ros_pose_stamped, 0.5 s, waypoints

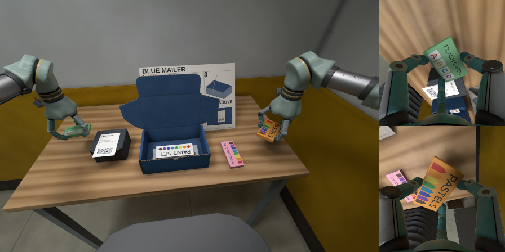R 518 -385 895, 0 0 -100, -71 -70 0, 71, tips 0 -50 147, 34 21 146, -34 21 146. L 606 367 889, 0 0 -100, 99 16 0, 65, tips 0 48 147, 31 -19 145, -32 -19 146. Base. Camera 110 -11 1322, 74 -9 -67, -12 -99 0
right_pose: {position: {x: 0.5181, y: -0.3849, z: 0.8954}, orientation: {x: 0.923, y: -0.384, z: 0.001, w: 0.001}}
right_gripper: {position: 0.0710}
right_thumb: {thumb_x: 0.0000, thumb_y: -0.0501, thumb_z: 0.1467}
right_index: {index_x: 0.0343, index_y: 0.0208, index_z: 0.1460}
right_middle: {middle_x: -0.0344, middle_y: 0.0209, middle_z: 0.1461}
left_pose: {position: {x: 0.6060, y: 0.3667, z: 0.8887}, orientation: {x: -0.649, y: -0.761, z: 0.001, w: 0.002}}
left_gripper: {position: 0.0647}
left_thumb: {thumb_x: 0.0000, thumb_y: 0.0478, thumb_z: 0.1467}
left_index: {index_x: 0.0309, index_y: -0.0190, index_z: 0.1455}
left_middle: {middle_x: -0.0316, middle_y: -0.0193, middle_z: 0.1457}
base: {forward: 0.0000, left: 0.0000, turn_left: 0.000}

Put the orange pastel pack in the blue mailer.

right_pose: {position: {x: 0.5184, y: -0.1600, z: 0.9032}, orientation: {x: 0.812, y: -0.583, z: -0.001, w: -0.002}}
right_gripper: {position: 0.0556}
right_thumb: {thumb_x: 0.0000, thumb_y: -0.0367, thumb_z: 0.1456}
right_index: {index_x: 0.0320, index_y: 0.0121, index_z: 0.1449}
right_middle: {middle_x: -0.0321, middle_y: 0.0123, middle_z: 0.1450}
left_pose: {position: {x: 0.6060, y: 0.3671, z: 0.8887}, orientation: {x: -0.649, y: -0.761, z: 0.001, w: 0.001}}
left_gripper: {position: 0.0497}
left_thumb: {thumb_x: 0.0000, thumb_y: 0.0354, thumb_z: 0.1454}
left_index: {index_x: 0.0316, index_y: -0.0114, index_z: 0.1445}
left_middle: {middle_x: -0.0312, middle_y: -0.0111, middle_z: 0.1447}
base: {forward: -0.0001, left: -0.0001, turn_left: 0.000}
